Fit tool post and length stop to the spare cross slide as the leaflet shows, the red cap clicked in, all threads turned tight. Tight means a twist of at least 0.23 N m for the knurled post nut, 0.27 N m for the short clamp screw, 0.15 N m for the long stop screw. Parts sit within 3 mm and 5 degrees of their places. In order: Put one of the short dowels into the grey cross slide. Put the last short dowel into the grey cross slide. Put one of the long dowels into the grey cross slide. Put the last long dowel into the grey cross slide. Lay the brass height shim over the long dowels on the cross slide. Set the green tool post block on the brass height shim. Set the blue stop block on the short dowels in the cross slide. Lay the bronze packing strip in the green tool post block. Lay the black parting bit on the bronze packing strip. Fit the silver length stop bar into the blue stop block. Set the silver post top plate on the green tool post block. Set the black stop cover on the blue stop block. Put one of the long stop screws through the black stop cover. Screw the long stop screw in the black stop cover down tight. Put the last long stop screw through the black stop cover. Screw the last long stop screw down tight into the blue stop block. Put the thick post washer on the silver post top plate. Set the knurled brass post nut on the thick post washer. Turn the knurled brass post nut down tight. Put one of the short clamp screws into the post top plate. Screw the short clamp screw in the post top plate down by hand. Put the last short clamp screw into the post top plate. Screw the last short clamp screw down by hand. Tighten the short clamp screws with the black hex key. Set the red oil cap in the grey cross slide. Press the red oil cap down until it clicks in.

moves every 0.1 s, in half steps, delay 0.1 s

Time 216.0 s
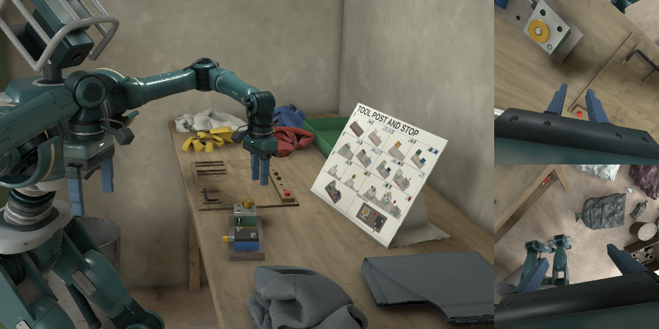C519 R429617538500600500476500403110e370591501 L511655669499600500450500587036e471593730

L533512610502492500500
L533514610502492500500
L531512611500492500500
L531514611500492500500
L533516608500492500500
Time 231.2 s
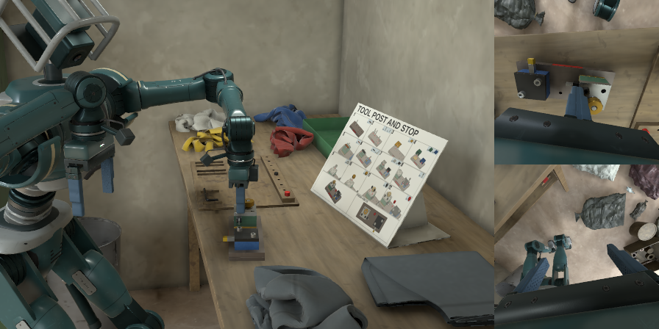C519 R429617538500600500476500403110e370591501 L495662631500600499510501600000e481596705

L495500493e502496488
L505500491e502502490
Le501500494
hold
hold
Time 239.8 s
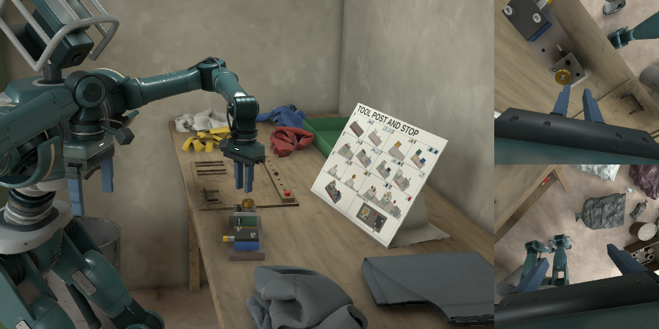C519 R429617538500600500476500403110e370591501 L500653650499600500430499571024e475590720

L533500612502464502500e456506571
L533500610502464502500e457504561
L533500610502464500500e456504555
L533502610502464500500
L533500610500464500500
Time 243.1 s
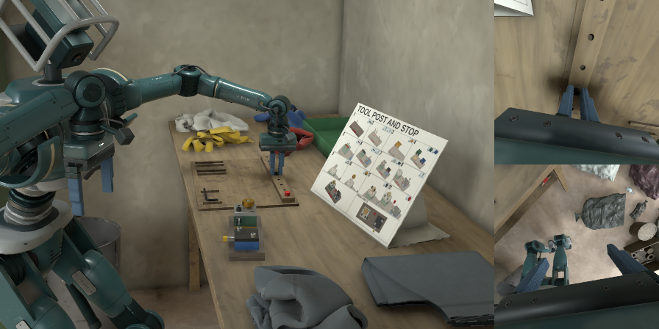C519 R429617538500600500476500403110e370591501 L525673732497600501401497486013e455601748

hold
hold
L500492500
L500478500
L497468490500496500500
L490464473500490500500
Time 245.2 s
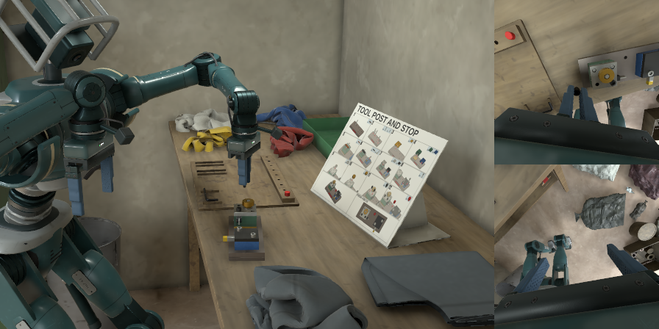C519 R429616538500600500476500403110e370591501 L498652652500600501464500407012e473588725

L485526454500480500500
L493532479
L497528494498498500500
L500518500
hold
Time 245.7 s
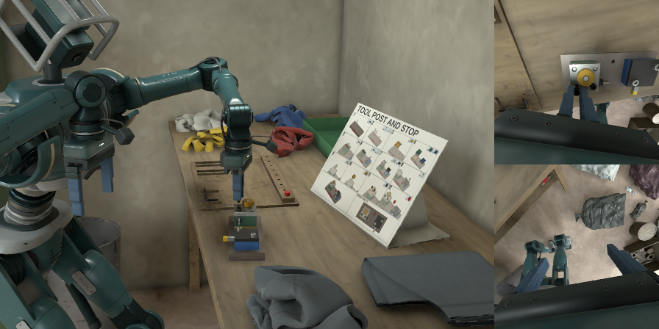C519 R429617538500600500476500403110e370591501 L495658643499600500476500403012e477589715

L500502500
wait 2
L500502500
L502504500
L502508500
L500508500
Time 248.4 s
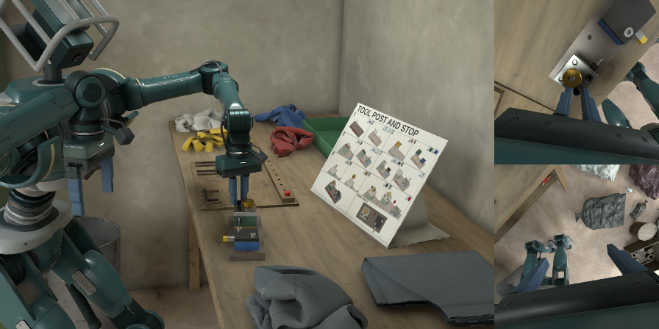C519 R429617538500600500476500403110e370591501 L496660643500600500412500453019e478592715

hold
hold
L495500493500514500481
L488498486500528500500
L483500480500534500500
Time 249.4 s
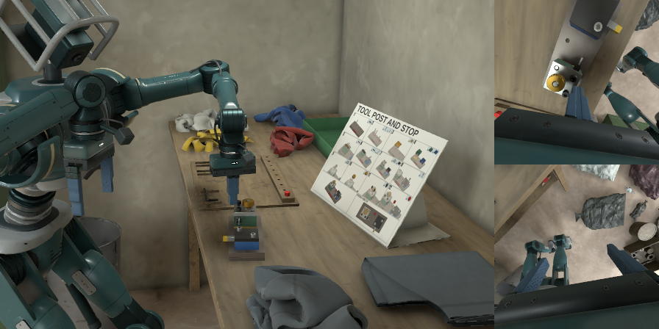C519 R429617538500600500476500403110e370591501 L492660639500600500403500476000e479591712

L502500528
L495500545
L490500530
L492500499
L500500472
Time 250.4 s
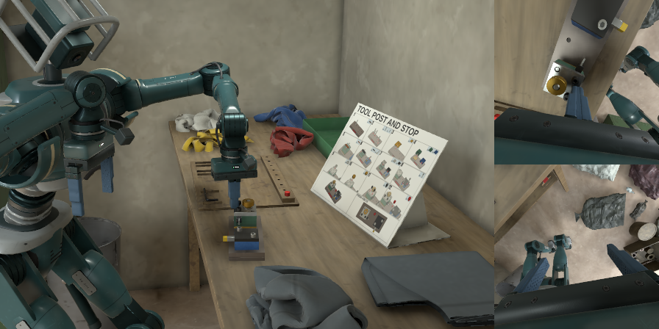C519 R429617538500600500476500403110e370591501 L493662640499600500403499476000e479593713

L491498532
L492498499
L500500472
L508500462
L513500478
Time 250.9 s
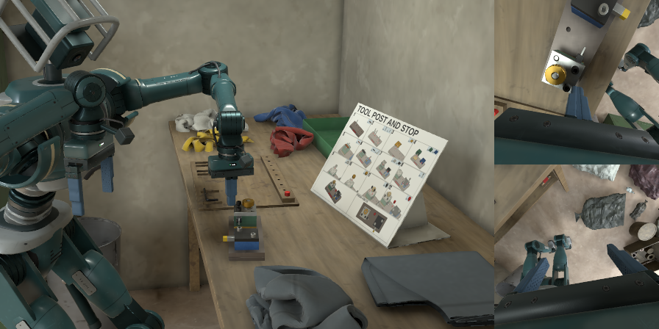C519 R429617538500600500476500403110e370591501 L491662642500600500403500476000e478593715

L512500502
L503500530
L493500546
L491500532
L492500499
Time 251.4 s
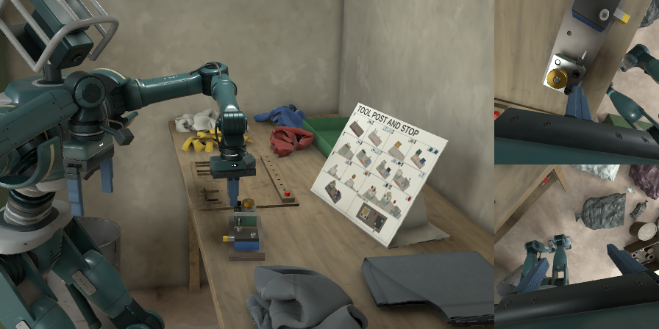C519 R429617538500600500476500403110e370591501 L491662644499600499403499476000e477593717

L500500472e510492472
L509500464
L513500480
L512500502
L502500528
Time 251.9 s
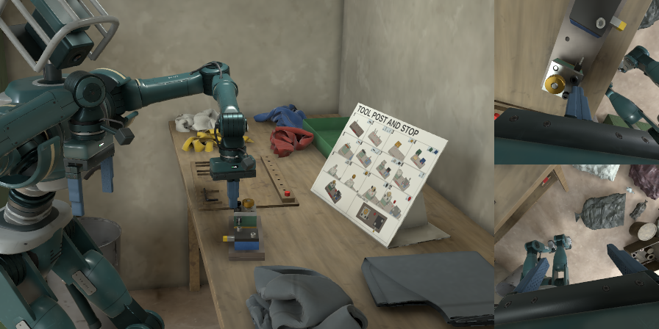C519 R429617538500600500476500403110e370591501 L492662639500600500403500476000e479592712

L495500545
L491500532
L492498499
L500498472
L508500462
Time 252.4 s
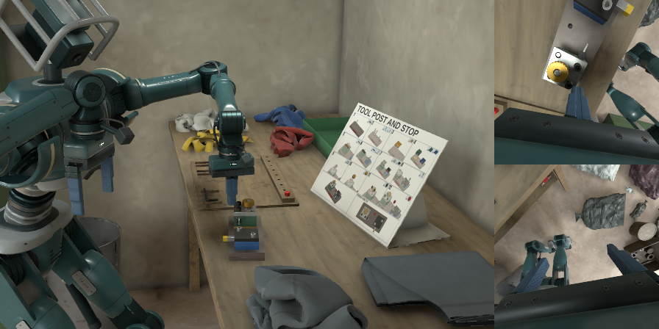C519 R429616538500600500476500403110e370591501 L491662644500600500403500476000e477593717

L513500478
L512500502
L503500530
L493500548
L491500534
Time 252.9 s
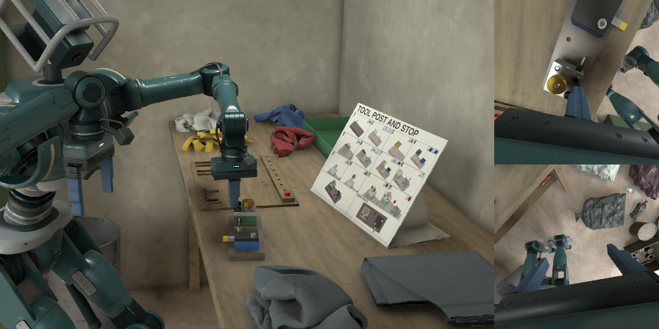C519 R429617538500600500476500403110e370591501 L492662641499600499403499476000e478593714

L490500503
L492500489
hold
hold
hold
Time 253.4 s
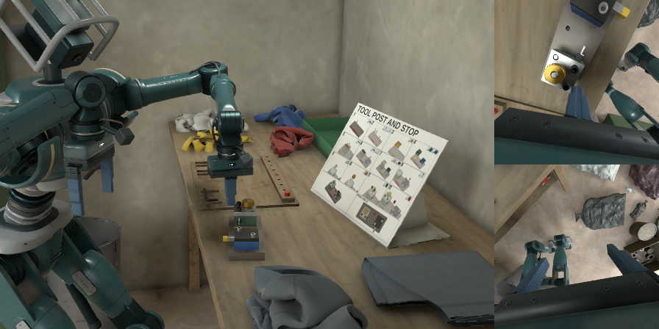C519 R429617538500600500476500403110e370591501 L490662644500600500403500476000e477593717

L506502483
L511502468
L515502478
L512500502
L501500530e491496522
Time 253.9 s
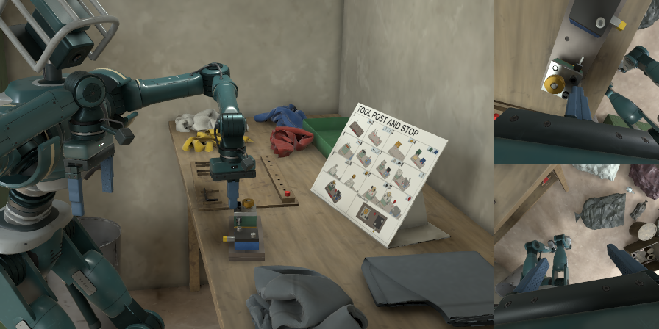C519 R429617538500600500476500403110e370591501 L492662639500600500403500476000e479593713

L493500546e484490539
L490500530e489494524
L492500499
L498500474
L507500469
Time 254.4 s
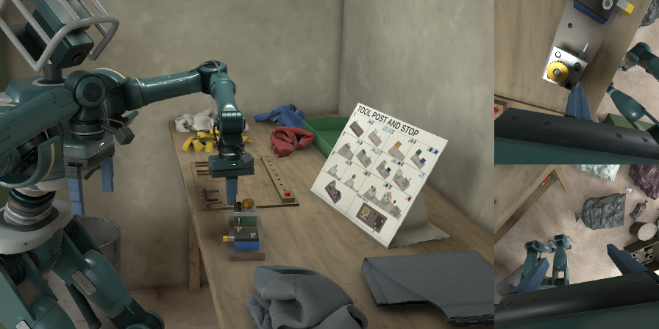C519 R429616538500600500476500403110e370591501 L491662645500600500403500476000e477592717

L512500484
L511500504
L502498526
L496498539
L493500523
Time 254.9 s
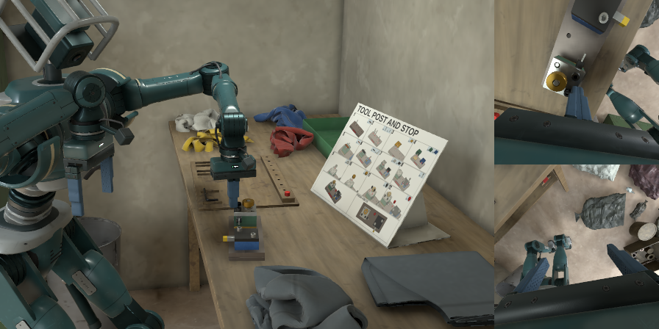C519 R429617538500600500476500403110e370591501 L492662642499600500403499476000e478593715

L491500497
L498498474
L507498469
L512500484
L511502504
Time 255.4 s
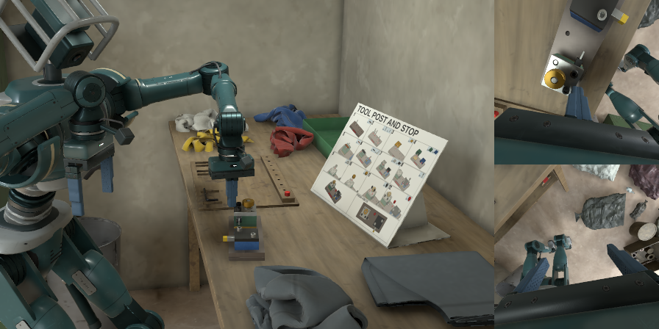C519 R429617538500600500476500403110e370591501 L491662641500600500403500476000e478593714

L502500526
L496500539
L492500526
L492502499
L498500476
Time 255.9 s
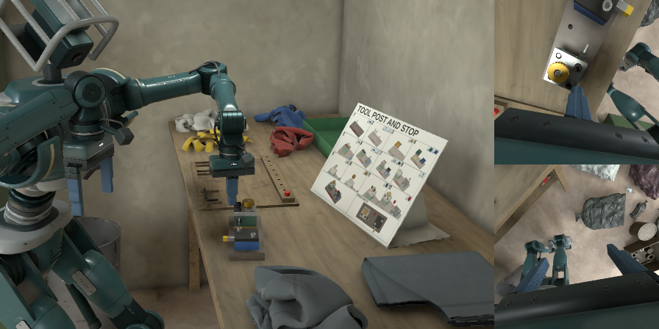C519 R429617538500600500476500403110e370591501 L491662645499600499403499476000e477593718

L507500469
L511500482
L511500504
L502500526
L496500541
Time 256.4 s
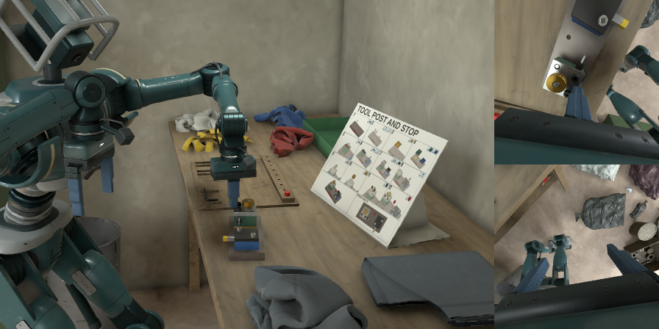C519 R429617538500600500476500403110e370591501 L492662641499600500403499476000e478593714

L491498532
L492494511502492500500
L499486496502452500500e501482492
L509482493502416500500
L511488494500434500500
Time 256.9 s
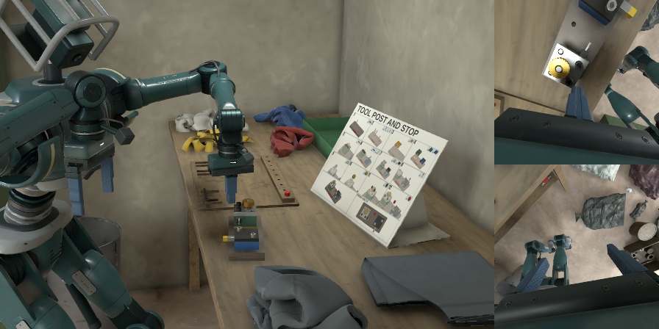C519 R429617538500600500476500403110e370591501 L491661645499600500407499462000e477592718

hold
L500500500500496500500
hold
hold
L510500497500452500516
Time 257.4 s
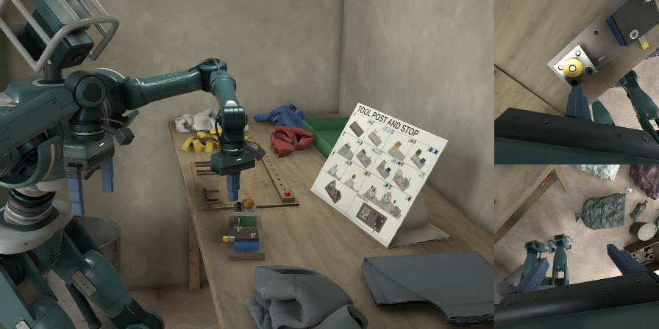C519 R429617538500600500476500403110e370591501 L492659645499600500422500437000e477591717

L517500493500406500500
L513502494500392500500e503494491
L503504495500398500500e501492494
L499508496500416500500
L500512498500440500500
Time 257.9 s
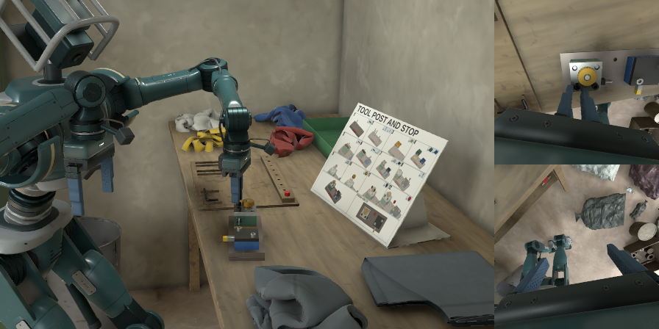C519 R429617538500600500476500403110e370591501 L494660643499600500483500401016e477590715

L500510500500468500500
L500504500
hold
L500500500500500500500
hold
L500500500500500500484
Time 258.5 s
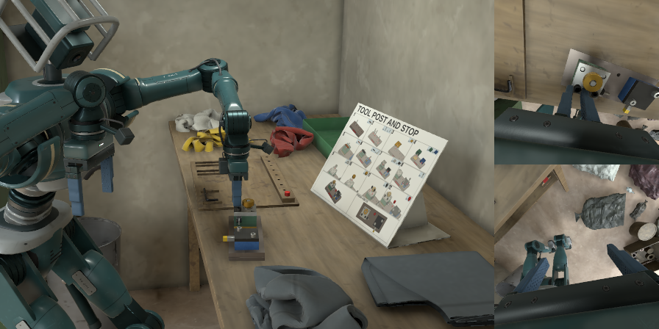C519 R429617538500600500476500403110e370591501 L494661643499600500512500401016e478590715

hold
hold
hold
L500500500500508500500
L500500502500544500500
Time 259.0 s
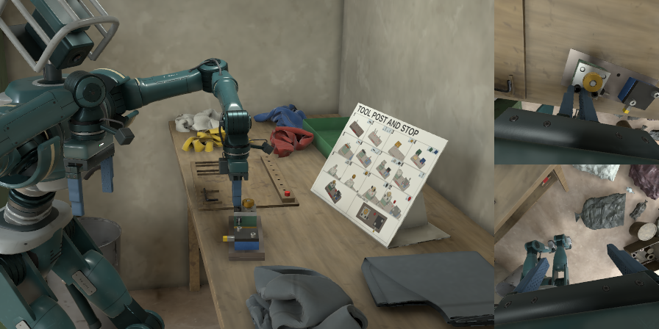C519 R429617538500600500476500403110e370591501 L494661643499600500512500401012e478590715

L501500504500578500500
L500500502500560500500
L500500500500522500500
hold
hold
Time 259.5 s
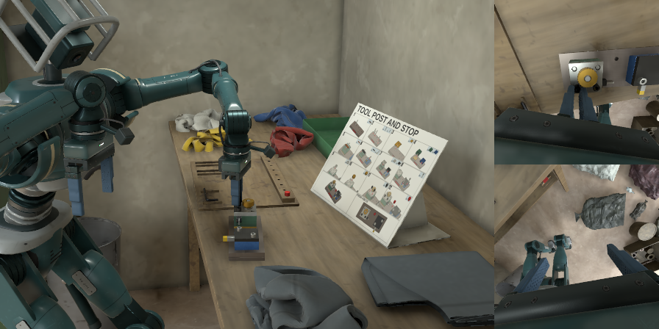C519 R429617538500600500476500403110e370591501 L494661644499600500472500404010e478591716

L500500500500538500500e500492498
L502500502500570500500
L502500502500552500500
L500500500500522500500
hold
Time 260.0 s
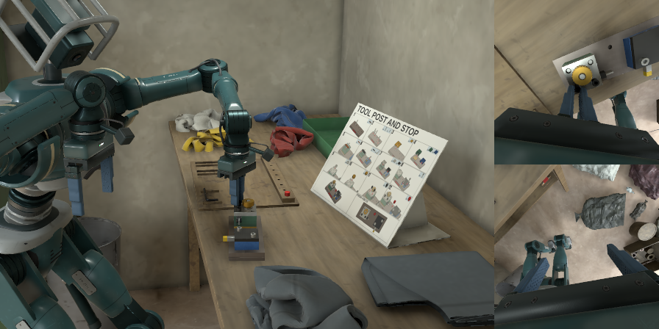C519 R429617538500600500476500403110e370591501 L494661644499600500443500418010e477591716

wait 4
L498498498
hold
hold
L500498500500540500500
L500498500500572500500
L500498500500556500500
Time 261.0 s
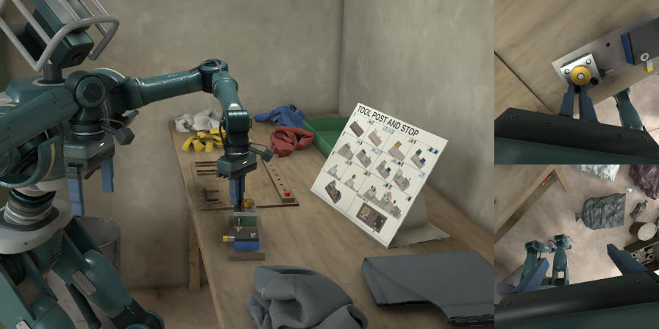C519 R429617538500600500476500403110e370591501 L495661644499600501433500425011e477591716

hold
L498498498498506500500
hold
hold
L498498498500502500510
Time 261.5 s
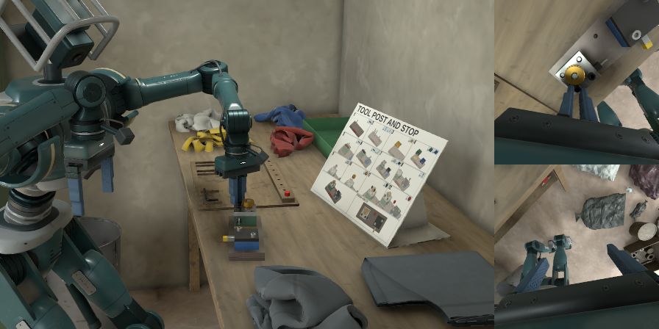C519 R429617538500600500476500403110e370591501 L495661644500600500417500443011e477592716

L498498498500502500505
hold
hold
hold
L500494500
L498486502
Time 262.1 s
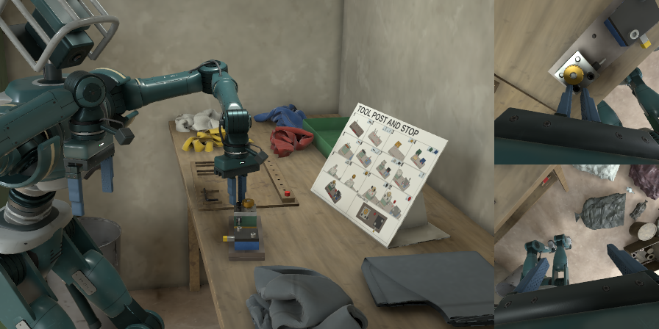C519 R429617538500600500476500403110e370591501 L494661644500600500417500444016e477592716

L494480513500504500500
L486480526500508500500
L473490551500516500500
L461500573500524500500
L451512590500528500500
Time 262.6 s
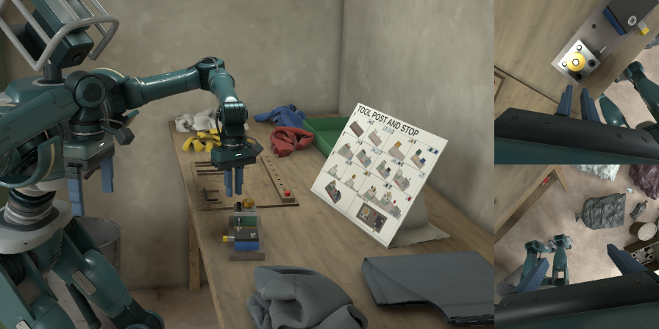C519 R429617538500600500476500403110e370591501 L491657650500600500413500450016e474590723

L446520599502530502500
L445526601502532502500
L446530595500532502500
L454536584500526500500
L464542566502520500500
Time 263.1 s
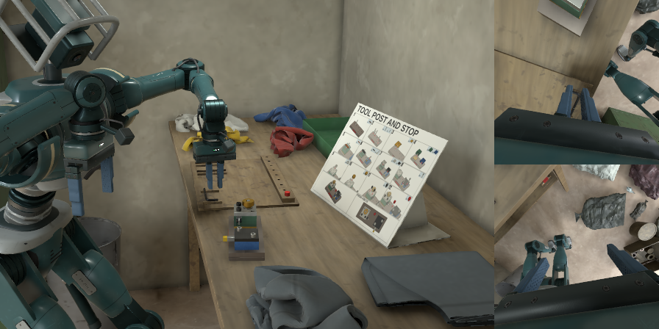C519 R429617538500600500476500403110e370591501 L477662676499600500403499476016e456596747

L478540540502514500500
L491532518
L499518506
L500506502
hold
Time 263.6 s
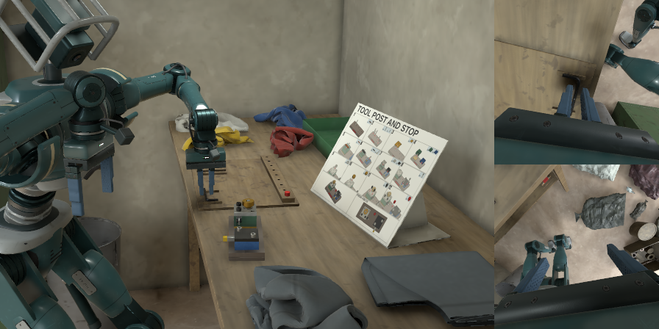C519 R429617538500600500476500403110e370591501 L472671686500600500401500487016e446601755

hold
L500508500
L500516500
L498520502
L498520502e501498496
L498516500
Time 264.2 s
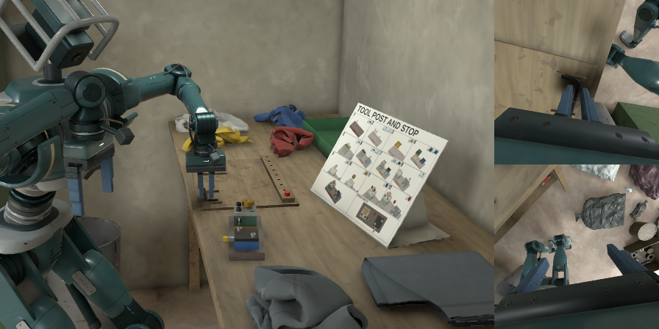C519 R429617538500600500476500403110e370591501 L472674686500600500401500486016e446602754

L500512500
hold
L500502500
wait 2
L500502500500500500497
hold
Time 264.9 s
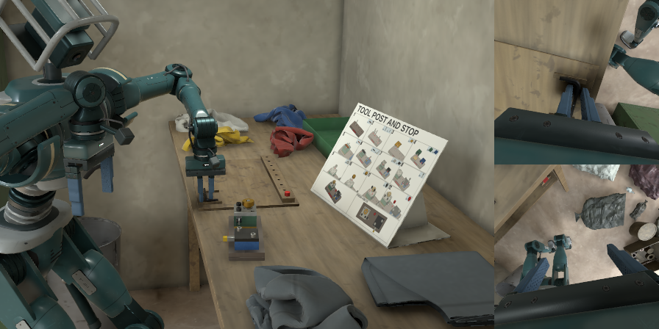C519 R429617538500600500476500403110e370591501 L472677686500600500401500486017e447601754

L502502500500500500497
hold
L502502502500500500497
hold
L500502500500500500497
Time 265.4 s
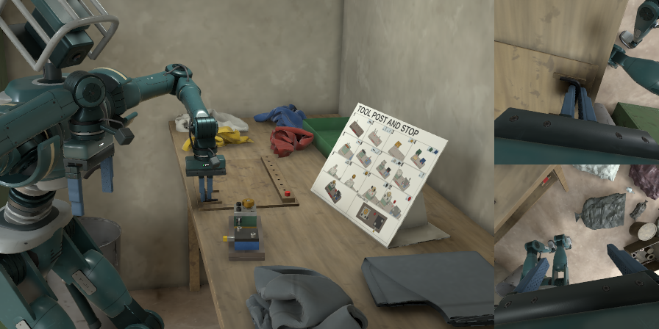C519 R429617538500600500476500403110e370591501 L472677686499600500401499487008e447601754

L500502500
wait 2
L500498500
L500492500
L501484496500500502500
L502474486501500506500
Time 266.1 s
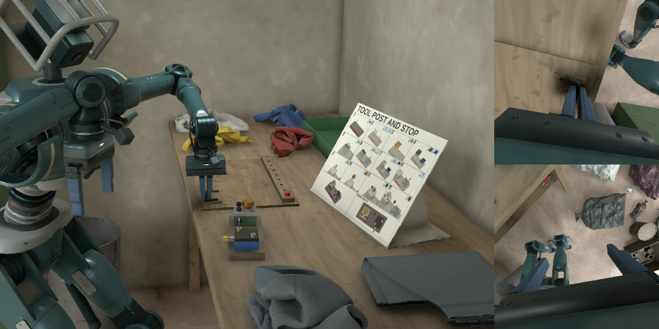C519 R429617538500600500476500403110e370591501 L472676686499600500401499486006e446601754

L507470469500502514500
L512472448498506527500
L517476425498508537500
L518478408497510545500e593484407
L518484404495510545500e586490398
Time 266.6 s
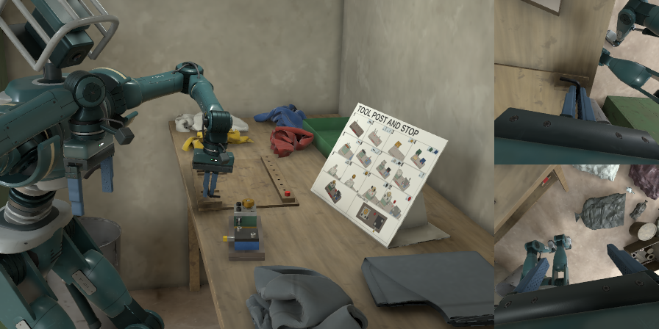C519 R429616538500600500476500403110e370591501 L474669675481598500402481490006e459598744

L517492412496510539500e568508405
L512508435496506529500e547520424
L508524460497504519500
L503532481498502510500
L501530494
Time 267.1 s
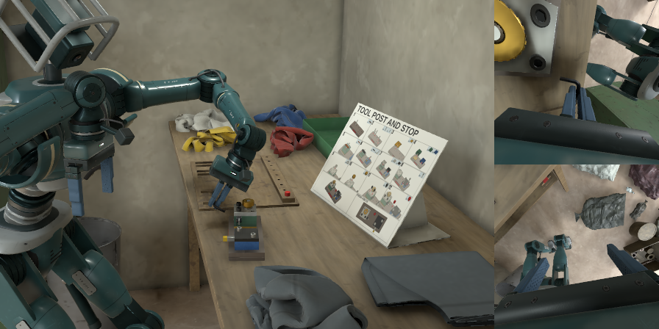C519 R429617538500600500476500403110e370591501 L478669655451587500413451498006e476600722

L502520500
L500508502
hold
hold
hold
hold
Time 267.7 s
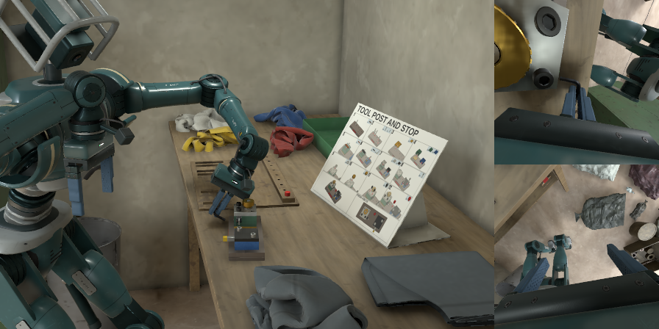C519 R429617538500600500476500403110e370591501 L478674655449586499414449499006e476603721

L508500501
L516500500500498498500
L514496500500498490500
L510492500499500482500
L512488500500500476500
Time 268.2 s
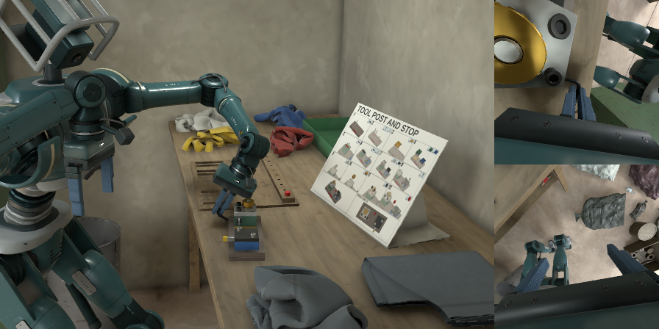C519 R429617538500600500476500403110e370591501 L480673655453588499412453498006e476602721

L514490500500500474500
L514490500500500472508
L516490502501500469500
L520490499501500469500
L518494499502500471500
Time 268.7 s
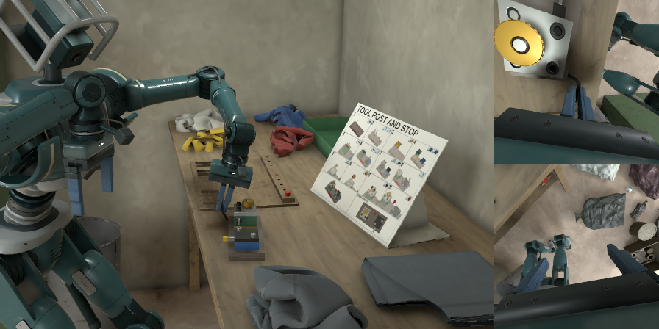C519 R429617538500600500476500403110e370591501 L484670655478597499403478498007e474598724

L518496501500500472500
L514496502500500474500e495482505
L506496499502500484500
L500494498501500494500
hold
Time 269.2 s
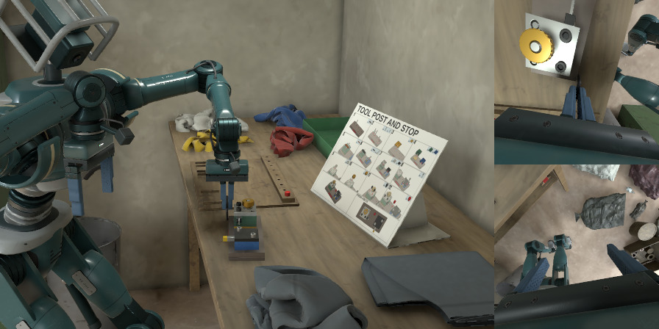C519 R429617538500600500476500403110e370591501 L487669655499600500400499498005e473594726

hold
L498500500500500500500
hold
L500498500500500500504
L500488500
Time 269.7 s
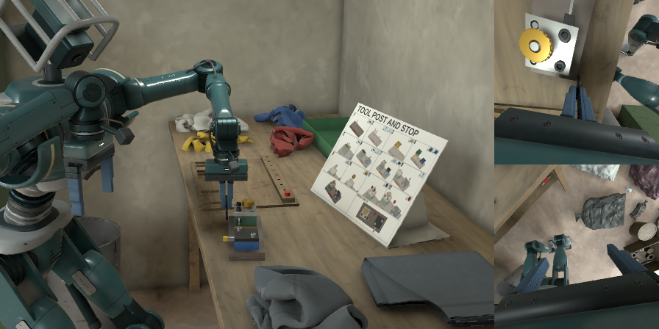C519 R429617538500600500476500403110e370591501 L487669655499600500400499498005e473593726

L500476500
L498464500
L502454500
L515446494500506500500
L528444486500512500500
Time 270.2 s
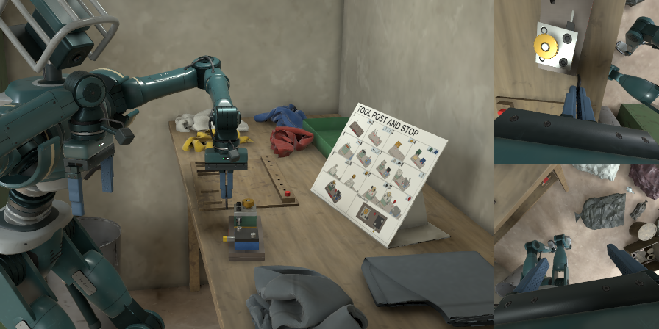C519 R429617538500600500476500403110e370591501 L488660655499600500400499498005e472590727

L541456478500516500500
L547472477500518500500
L538490482500514500500
L523504490500508498500
L510506497500504498500
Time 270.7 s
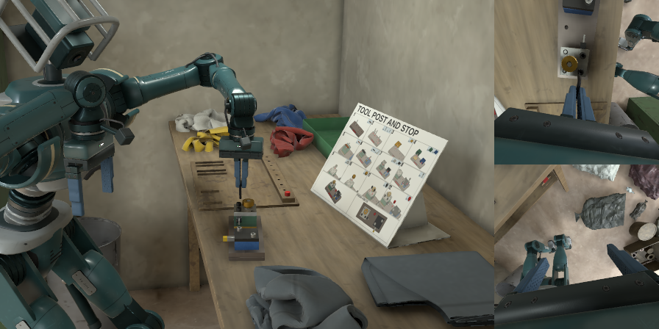C519 R429617538500600500476500403110e370591501 L498652650499600500401499512005e474587721

hold
hold
L495502497500502500500
L491502495500506500500
L491504495
L493506497500504500500
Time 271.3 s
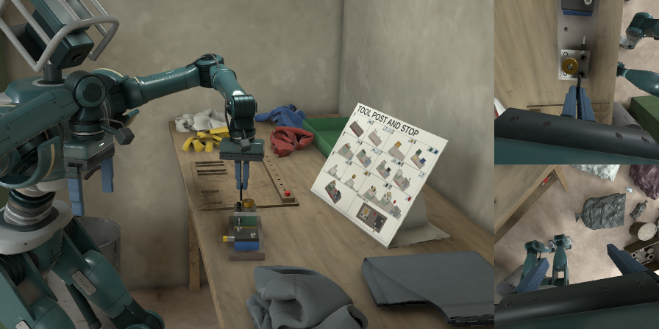C519 R429617538500600500476500403110e370591501 L497653649499600500401499515005e475588720

L496508499
L498506498500500500500
L500504498500494500500
L500504498500490500500
L500504500500490500500
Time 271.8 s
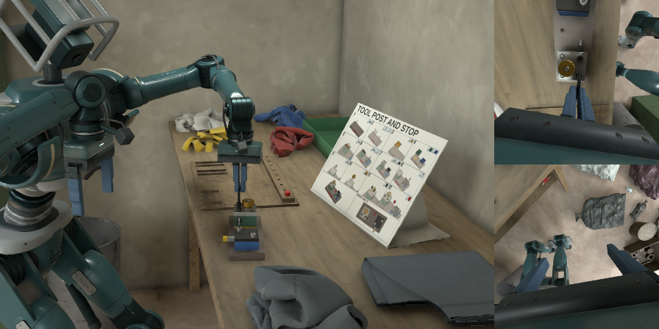C519 R429617538500600500476500403110e370591501 L496654648499600500401499515005e475588720

L500504502500490500500
L500504502500488502500e500494498
L499504504502488502500
L497504505502488500500
L495504505502490500500
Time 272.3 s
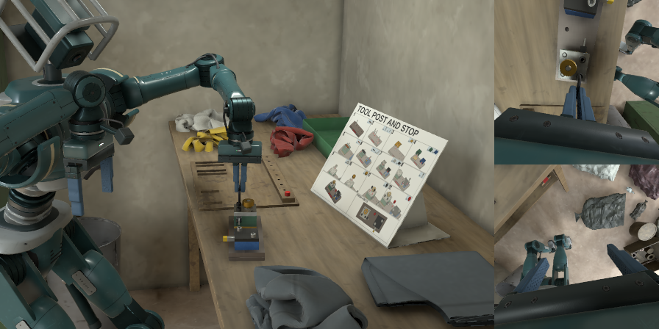C519 R429617538500600500476500403110e370591501 L496654648499600499400499505005e475588720

L495504505502490500500
L494504503500488500500
L496504499500488502500
L496504499502490502500
L498504498
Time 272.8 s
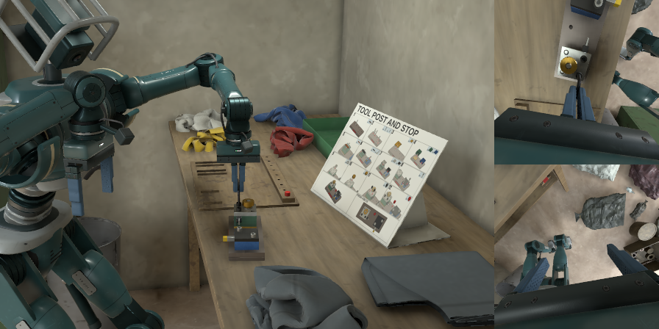C519 R429617538500600500476500403110e370591501 L495654649499600499400499495005e475587721

L500504500500500500500
L504506499500512500500
L506506499500522500500
L506506499500526502500
L506506499500528502500
